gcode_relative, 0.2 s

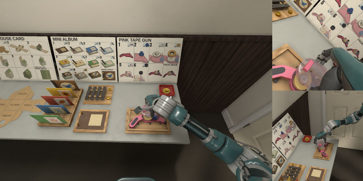R 470 -77 77, 0 0 -100, 98 18 0, 62, tips 15 7 124, 23 85 125, 6 85 125, -10 42 56, -22 41 51. Base. Head 0 52. Camera 127 -4 684, 62 0 -79, 0 -100 0

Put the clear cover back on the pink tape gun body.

G91 G1 X-7.8 Y-5.6 Z-6.2 A0.0 B0.0 C0.0 S47.4
